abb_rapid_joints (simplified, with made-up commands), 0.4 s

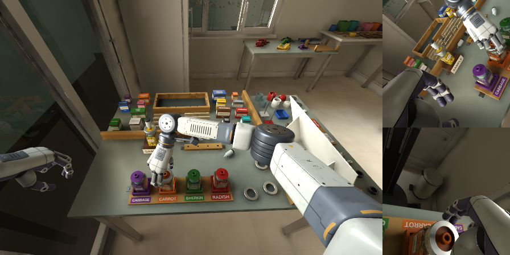R joints 68 5 -87 72 106 -82 -89, 424 89 125, 0 0 -100, -88 47 0, 67, tips 15 6 125, 24 88 125, 6 88 126, -10 41 66, -22 40 59. L joints 69 115 -72 141 97 -46 -4, 331 349 303, 0 0 -100, -87 50 0, 26, tips 15 -26 124, 23 -67 125, 6 -67 125, -10 -40 66, -21 -39 60. Torso joints 865. Base. Camera 131 -3 698, 70 -3 -72, -4 -100 0
T_ROB_R: MoveAbsJ [68.1,5.1,-87.2,72.5,106.1,-81.6,-88.6], v10, fine, tool0;
T_ROB_R: g_MoveTo 67.2;
T_ROB_R: Set_thumb [14.9,5.6,124.5];
T_ROB_R: Set_index [23.7,87.8,125.4];
T_ROB_R: Set_middle [6.1,87.9,125.6];
T_ROB_R: Set_ring [-9.9,40.5,65.7];
T_ROB_R: Set_little [-21.6,39.6,59.3];
T_ROB_L: MoveAbsJ [68.9,114.6,-71.6,140.7,97.1,-45.9,-3.7], v10, fine, tool0;
T_ROB_L: g_MoveTo 25.7;
T_ROB_L: Set_thumb [14.8,-26.4,124.4];
T_ROB_L: Set_index [23.4,-67.1,125.2];
T_ROB_L: Set_middle [6.5,-67.1,124.9];
T_ROB_L: Set_ring [-9.7,-40.5,65.9];
T_ROB_L: Set_little [-21.2,-38.9,59.5];
Set_torso [865.3];
Set_base [0.0,0.0,0.0];

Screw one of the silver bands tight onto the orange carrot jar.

T_ROB_R: MoveAbsJ [71.4,-9.2,-93.1,57.0,103.6,-103.8,-127.6], v200, fine, tool0;
T_ROB_R: g_MoveTo 47.2;
T_ROB_R: Set_thumb [14.9,16.6,124.5];
T_ROB_R: Set_index [23.7,75.8,125.4];
T_ROB_R: Set_middle [6.1,75.9,125.6];
T_ROB_R: Set_ring [-10.0,40.7,65.3];
T_ROB_R: Set_little [-21.7,39.7,58.9];
T_ROB_L: MoveAbsJ [68.8,114.6,-71.7,140.7,97.0,-45.7,-3.7], v10, fine, tool0;
T_ROB_L: g_MoveTo 25.9;
T_ROB_L: Set_thumb [15.4,-26.3,123.9];
T_ROB_L: Set_index [23.5,-67.3,125.2];
T_ROB_L: Set_middle [6.4,-67.3,124.9];
T_ROB_L: Set_ring [-9.7,-40.6,65.9];
T_ROB_L: Set_little [-21.4,-39.3,59.2];
Set_torso [866.3];
Set_base [0.0,0.1,0.0];
